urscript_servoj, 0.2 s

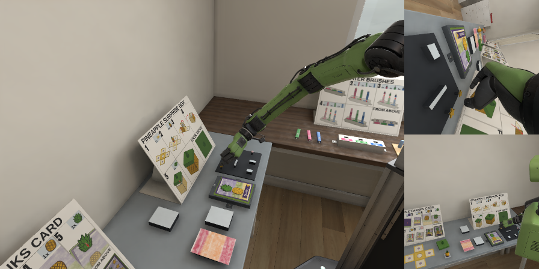R joints -37 56 64 34 -3, 286 -570 55, 55 -41 -73, 67 74 8, 17, tips 15 25 125, 15 69 126, 6 43 74, -10 40 66. Torso joints 782. Camera 745 150 728, -38 -76 -53, -89 45 -2
servoj([-0.6476, 0.9689, 1.1127, 0.5986, -0.0446])
rq_move(211)
set_thumb([0.015, 0.025, 0.125])
set_index([0.015, 0.069, 0.126])
set_middle([0.006, 0.043, 0.074])
set_ring([-0.010, 0.040, 0.066])
set_torso([0.782])

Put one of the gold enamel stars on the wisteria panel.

servoj([-0.6194, 0.9283, 1.0977, 0.5690, -0.0793])
rq_move(212)
set_index([0.016, 0.068, 0.126])
set_middle([0.006, 0.043, 0.075])
set_ring([-0.010, 0.041, 0.066])
